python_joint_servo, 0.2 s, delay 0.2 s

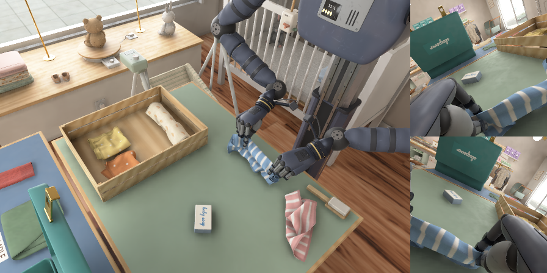R joints 14 37 -98 108 -53 -78 122, 297 -86 853, 39 20 -90, 92 -12 38, 0, tips 4 43 124, 17 50 125, 6 45 63, -10 43 56, -22 41 51. L joints -14 33 -54 107 -57 -34 94, 321 58 853, 32 -31 -90, -91 15 -38, 0, tips 13 -37 125, 17 -51 126, 6 -45 63, -10 -43 56, -22 -42 51. Torso joints 878. Base. Camera 872 328 1604, -46 -51 -72, -76 65 3
right.servo_j([0.247, 0.654, -1.708, 1.884, -0.928, -1.355, 2.137])
right.gripper.move(0.000)
right.move_thumb(0.004, 0.043, 0.124)
right.move_index(0.017, 0.050, 0.125)
right.move_middle(0.006, 0.045, 0.063)
right.move_ring(-0.010, 0.043, 0.056)
right.move_little(-0.022, 0.041, 0.051)
left.servo_j([-0.247, 0.578, -0.938, 1.870, -0.993, -0.594, 1.646])
left.gripper.move(0.000)
left.move_thumb(0.013, -0.037, 0.125)
left.move_index(0.017, -0.051, 0.126)
left.move_middle(0.006, -0.045, 0.063)
left.move_ring(-0.010, -0.043, 0.056)
left.move_little(-0.022, -0.042, 0.051)
torso.move(0.878)
base.move(0.000, 0.000, 0.000)

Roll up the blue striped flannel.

right.servo_j([0.182, 0.604, -1.743, 1.775, -1.097, -1.423, 2.210])
right.move_thumb(0.016, 0.060, 0.119)
right.move_index(0.020, 0.034, 0.119)
right.move_ring(-0.010, 0.042, 0.056)
right.move_little(-0.021, 0.041, 0.051)
left.servo_j([-0.338, 0.551, -0.909, 1.787, -1.404, -0.563, 1.954])
left.move_thumb(0.017, -0.056, 0.119)
left.move_index(0.020, -0.034, 0.119)
left.move_ring(-0.010, -0.042, 0.056)
left.move_little(-0.021, -0.042, 0.051)
torso.move(0.877)
